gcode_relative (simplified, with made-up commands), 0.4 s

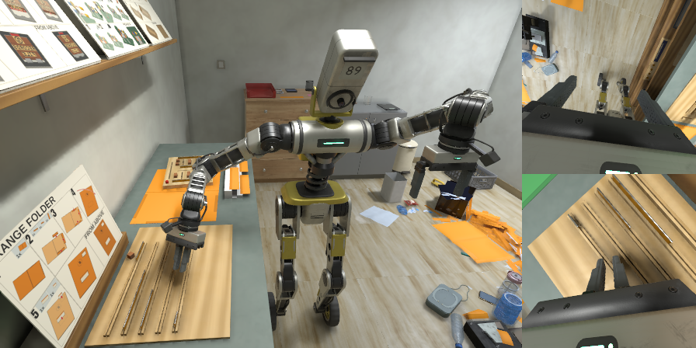R 378 -536 924, 43 -23 -87, -47 -88 0, 15. L 464 155 1226, 0 0 -100, 0 -100 0, 110. Base. Camera 1030 -352 1603, -87 9 -48, 9 100 2

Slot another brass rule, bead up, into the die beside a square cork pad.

T1 G91 G1 X88.6 Y4.7 Z-4.4 A-0.4 B-0.2 C18.6 S14.7
